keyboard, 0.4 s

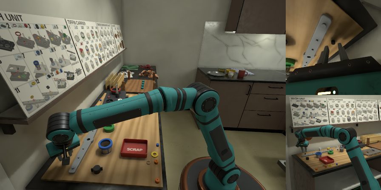R -336 522 476, -27 92 29, -73 0 -68, 30. Camera 579, 1 42 91, 100 -2 0

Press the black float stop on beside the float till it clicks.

> a3 f9 w5
